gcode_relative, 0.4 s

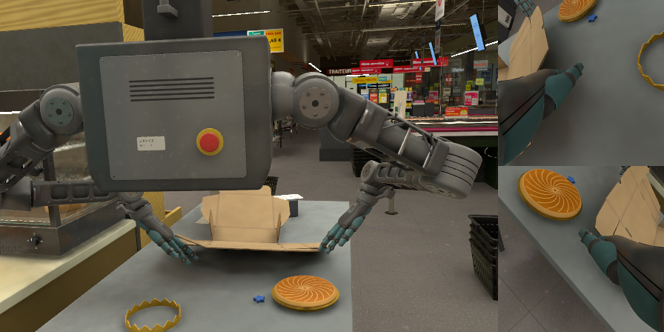R 397 -399 884, 4 -21 -98, -16 96 -22, 30, tips 56 104 74, 26 141 100, 4 157 97, -17 145 97. L 286 186 884, -3 23 -97, -17 96 23, 32, tips 56 -104 74, 26 -140 101, 4 -161 92, -18 -145 98. Base. Camera -793 -194 1344, 98 9 -17, 9 -100 -4

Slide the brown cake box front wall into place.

T1 G91 G1 X-0.2 Y5.7 Z7.7 A-0.9 B-0.1 C0.0 S31.0
T1 M100 (middle) -0.6 -1.0 2.9
T2 G91 G1 X0.9 Y-5.3 Z8.2 A0.7 B-0.2 C0.0 S29.3
T2 M100 (middle) 0.0 5.9 9.2
